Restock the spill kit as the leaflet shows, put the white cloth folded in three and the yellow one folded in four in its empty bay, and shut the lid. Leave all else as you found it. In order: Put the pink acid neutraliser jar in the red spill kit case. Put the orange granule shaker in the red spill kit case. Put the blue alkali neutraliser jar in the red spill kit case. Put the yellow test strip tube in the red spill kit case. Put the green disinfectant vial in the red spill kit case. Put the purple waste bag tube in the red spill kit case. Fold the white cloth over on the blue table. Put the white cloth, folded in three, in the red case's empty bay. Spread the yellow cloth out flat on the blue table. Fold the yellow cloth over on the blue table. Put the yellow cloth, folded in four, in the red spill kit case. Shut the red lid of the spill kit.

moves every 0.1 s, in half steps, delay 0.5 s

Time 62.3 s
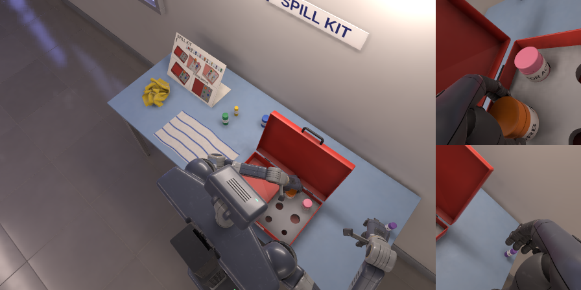C562 R621792302500600500557500582069t515504624i521589626m504589625r488590622l472592608e590792226 L578878374501600500400501496048t515486624i524423625m506425625r490457556l478458551e480845401

Lt500504500i500496500m500496500
Lt500508500i500491500m500489500r500502503l500501501
Lt500506500i500493500m500491500r500503504l500502505
Lt500503500r500500505l500501504
Lr500501503l500501503
Lt500499500r500500502l501500502
Lr500500502
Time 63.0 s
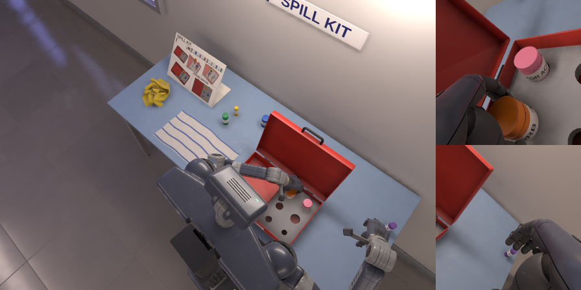C562 R621792302500600500557500582069t515504624i521589626m504589625r488590622l472592608e590792226 L577878374501600500400501496058t515491624i524417625m506420625r490457556l478459551e479845401

Lr500500502l501500502
Lr500500502l500500502
Lr500500502
L498494501r500500502l500500502
L498462501
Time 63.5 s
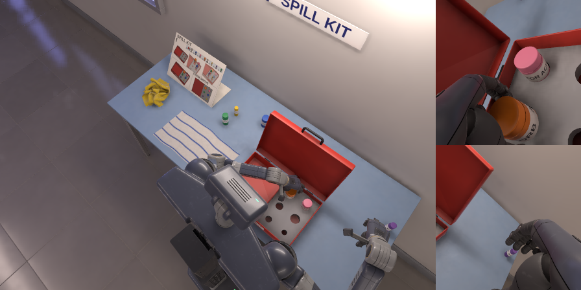C562 R621792302500600500557500582069t515504624i521589626m504589625r488590622l472592608e590792226 L577878374501600500400501496069t515495624i524412625m506412625r490459562l479460557e479845401

L498428501r500501501
L493412504
L484416512499498502500
L461438535499496502500e486480527
L439460560500496500500e446494520
L427476573500494500500e426506510
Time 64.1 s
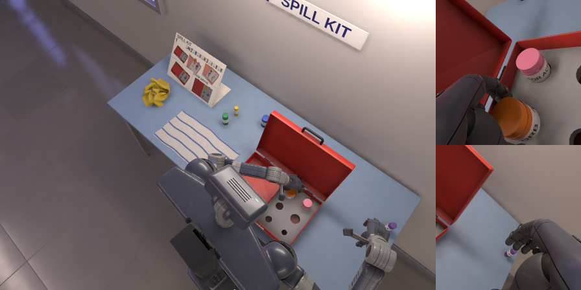C562 R621792302500600500557500582069t515504624i521589626m504589625r488590622l472592608e590792226 L578875374501600500400501496069t515495624i524412625m506412625r490459565l478461559e480844402

L424484576500494500500e423510501
L426488577500494500500e424508495
L427488575499494502500e428504490
L427486575499494502500e432500489
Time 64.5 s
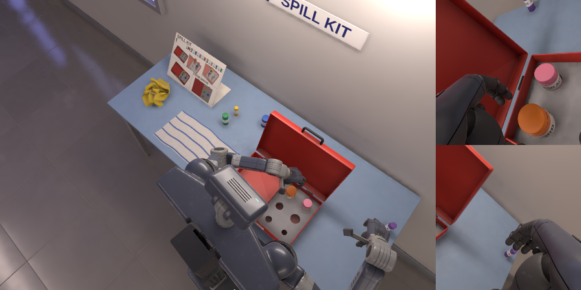C562 R621792302500600500557500582069t515504624i521589626m504589625r488590622l472592608e589792226 L574858378500600500400500494069t515495624i524412625m506412625r490460566l478461560e483839408

L427486575500492500500e437498488
L427486575500492500500
L427486575499494502500
L426488577499494502500
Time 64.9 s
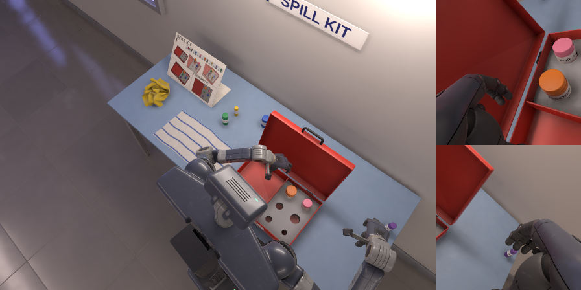C562 R621792302500600500557500582069t515504624i521589626m504589625r488590622l472592608e590792226 L558853395501600500401501490069t515495624i524412625m506412625r490460566l478461560e465841408

L427488575500494500500
L428488577500494500500e460484495
L433488581501494502500e465478505
L446492589501492502500e478476512
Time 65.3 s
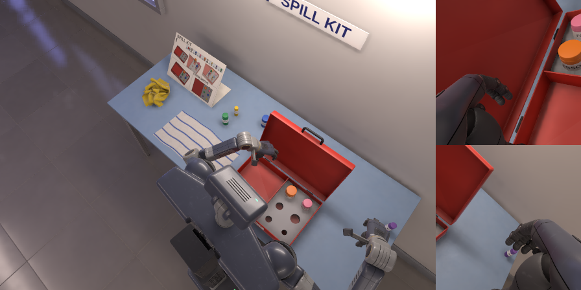C562 R621792302500600500557500582069t515504624i521589626m504589625r488590622l472592608e590792226 L542850411501600500401501484069t515495624i524412625m506412625r490460566l478461560e450841405

L463498593500492500500e490474522
L489504597500494500500
L514510596500494500500
L539516590
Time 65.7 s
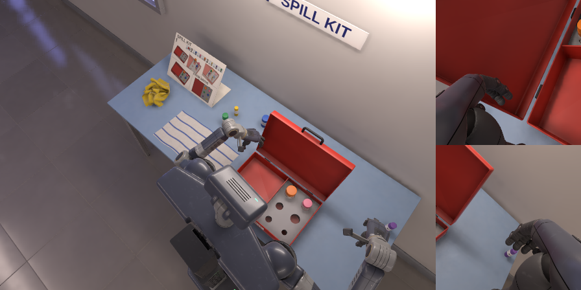C562 R621792302500600500557500582069t515504624i521589626m504589625r488590622l472592608e590792226 L526848429501600500402501480069t515495624i524412625m506412625r490460566l478461560e440839402

L558520581502496501500
L569524572
L577524566e567466544
L580524562502498499500e572464539
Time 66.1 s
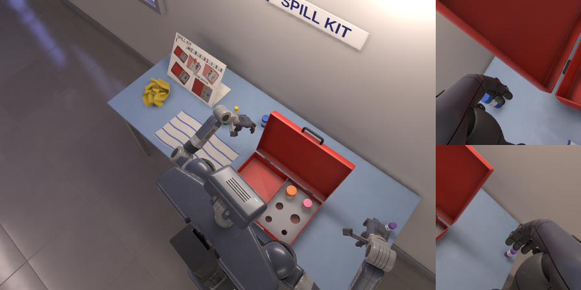C562 R621792303500600500557500582069t515504624i521589626m504589625r488590622l472592608e590792226 L518847450500600499403500475069t515495624i524412625m506412625r490460566l478461560e438833407

L580526562e582464534
L579526560502498501500
L573522556502496501500
L546514534
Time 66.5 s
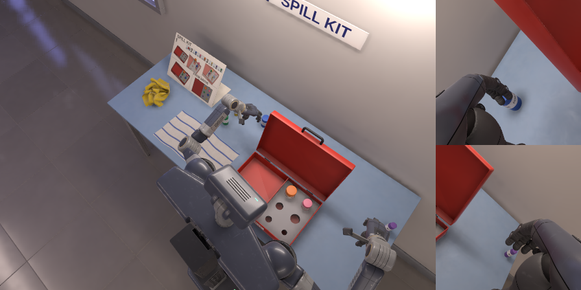C562 R621792303500600500557500582069t515504624i521589626m504589625r488590622l472592608e590792226 L532853470500600499404499472069t515495624i524412625m506412625r490460566l478461560e453825420

L516504509502500499500
L501500498
hold
L499502498
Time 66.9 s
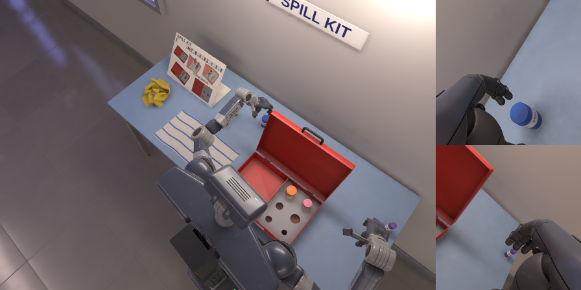C562 R621792303500600500557500582069t515504624i521589626m504589625r488590622l472592608e589792226 L547858483499600499404499471069t515495624i524412625m506412625r490460566l478461560e467818425

L497522495
L495544495
L495550496
L499546498
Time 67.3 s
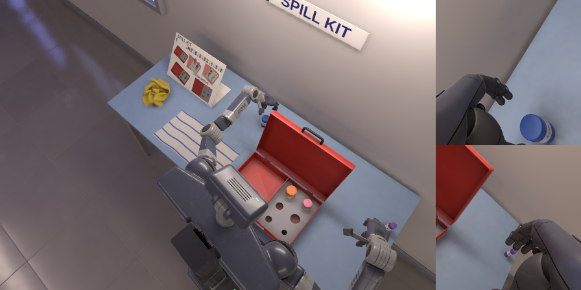C562 R621792302500600500557500582069t515504624i521589626m504589625r488590622l472592608e589792226 L553859488500600500405500470069t515495624i524412625m506412625r490460566l478461560e475815426

L499544498
L499542498
L499542498
L498538499
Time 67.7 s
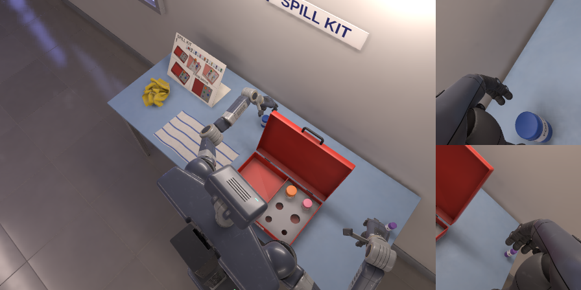C562 R621792303500600500557500582069t515504624i521589626m504589625r488590622l472592608e589792226 L553865487500600500405500470069t515495624i524412625m506412625r490460566l478461560e475817425

L496524499
L499508498
hold
Lt500496500i500504500m500503500
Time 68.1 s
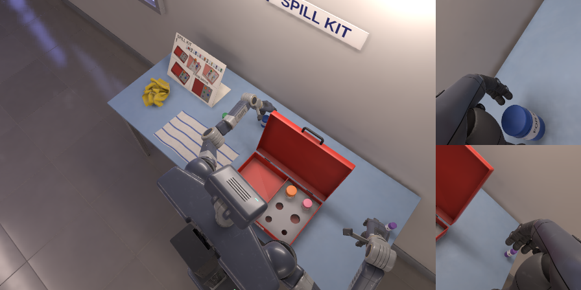C562 R621792303500600500557500582069t515504624i521589626m504589625r488590622l472592608e589792226 L553875487500600500405500470069t515495624i524412625m506412625r490460566l478461560e477820423

Lt500494500i500506500m500505500
Lm500505500
Lt500495500i500506500m500505500
Lt500496500i500505500m500505500
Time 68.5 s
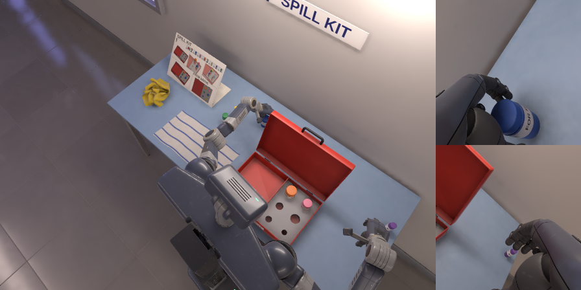C562 R621792303500600500557500582069t515504624i521589626m504589625r488590622l472592608e589792226 L553881487500600500405500470069t515495624i524412625m506412625r490460566l478461560e479822422

Lt500496500i500505500m500505500
Lt500496500i500505500m500505500
Lt500496500i500505500m500505500
Lt500496500i500505500m500505500
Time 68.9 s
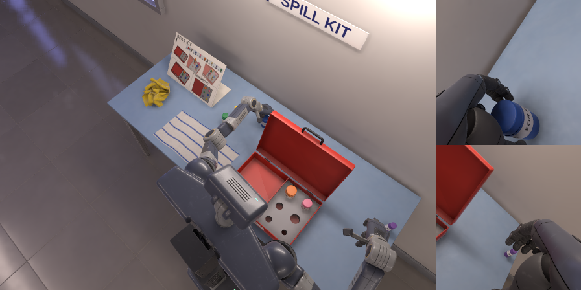C562 R621792303500600500557500582069t515504624i521589626m504589625r488590622l472592608e589792226 L553881487500600500405500470059t515490624i524417625m506416625r490460566l478461560e479822422

Lt500501500i499500500m500505500
Lm500505500
Lt500494499i499503499m500502499
Lt501481497i500509499m500505498r500499498l500500498
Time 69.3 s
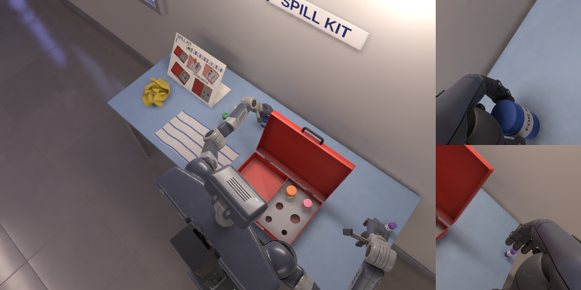C562 R621792303500600500557500582069t515504624i521589626m504589625r488590622l472592608e589792226 L553881487500600500405500470047t515485624i524424625m506423625r490460566l478461560e479822422

Lt502471494i499513498m500510497r500500497l501500497
Lt502471493i499514497m500513496r500500497
Lt502471492i498516496m499514495r500500497l501499497
Lr500500497
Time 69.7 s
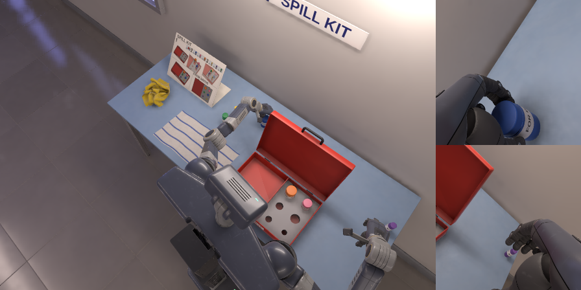C562 R621792303500600500557500582069t515504624i521589626m504589625r488590622l472592608e589792226 L553881487500600500405500470045t515486624i523425625m506428626r490460566l478461560e479822422

Lr500500497l500500498
Lt503471493r500500497l500500498
hold
Lr500499497l500499498
hold
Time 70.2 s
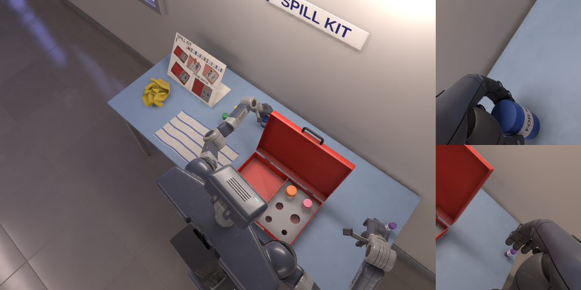C562 R621792303500600500557500582069t515504624i521589626m504589625r488590622l472592608e589792226 L553881487500600500405500470041t515482624i524426625m506427625r490460562l479460556e479822422

L499498498
Lt503471492r499499499l500499498
hold
hold
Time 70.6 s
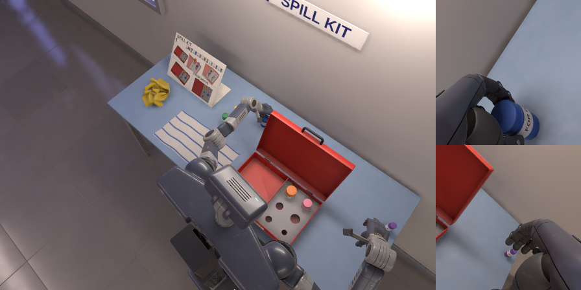C562 R621792303500600500557500582069t515504624i521589626m504589625r488590622l472592608e589792226 L553881487500600500405500470040t515482624i523426625m505428625r490460559l479460554e479822422

L495462495r500498499e485490508
L491430489e468488512
L476424468e445504503
L460440445e428522490
L448456427500502500500e423534478
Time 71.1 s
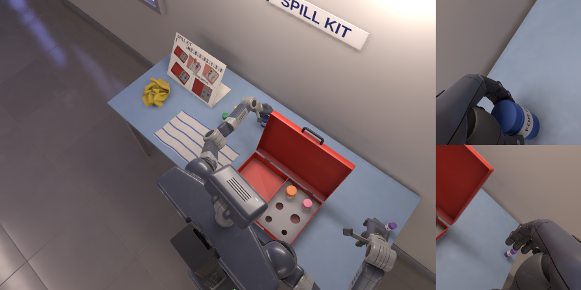C562 R621792303500600500557500582069t515504624i521589626m504589625r488590622l472592608e589792226 L553881487500600500405500470040t515482624i523426625m505428625r490458556l478458551e479822422

L440468418e424538468
L439474416498502499500e430538461
L441474415e439534458
L442474413498502501500e446532456
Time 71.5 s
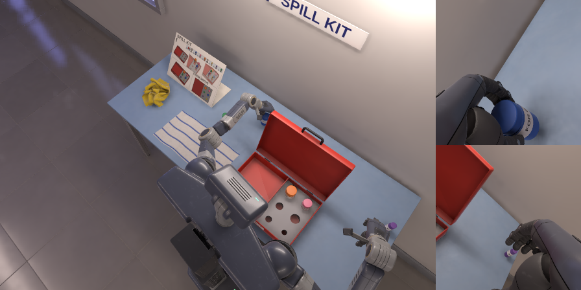C562 R621792303500600500557500582069t515504624i521589626m504589625r488590622l472592608e589792226 L551869484500600500405500470040t515482624i523426625m505428625r490457556l478458551e471822423

L444474411499504502500e453530453
L453476408e462530452
L465478403498504499500e472528453
L481482399498506501500
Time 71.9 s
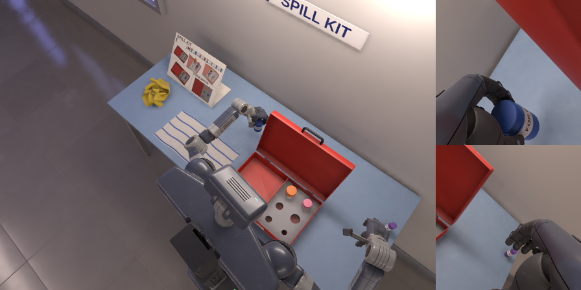C562 R621792303500600500557500582069t515504624i521589626m504589625r488590622l472592608e589792226 L539861467500600500404500471040t515482624i523426625m505428625r490457556l478458550e453830416

L496486397498506501500
L513492396498506499500
L529496398498506499500
L540498403499506502500e525512499
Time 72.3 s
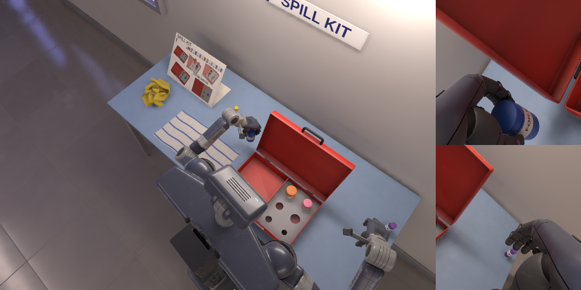C562 R621792303500600500557500582069t515504624i521589626m504589625r488590622l472592608e590792226 L527856447500600501404500473040t515482624i523426625m505428625r490457556l478458550e442837405

L549502408499506502500e533508509
L554504411498506499500e542508512
L556504412498506499500e550506514
L556504414500506500500e557504518
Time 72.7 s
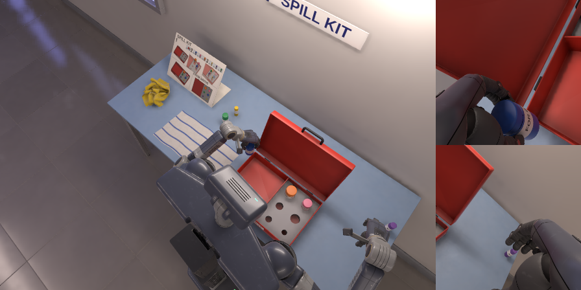C562 R621792303500600500557500582069t515504624i521589626m504589625r488590622l472592608e590792226 L526853424500600500403500477040t515482624i523426625m505428625r490457556l478458550e441844395

L558504414500506500500e563502518
L558504413501506498500e570498518
L556504412501506498500e575496515
L556504414499506498500e580492512
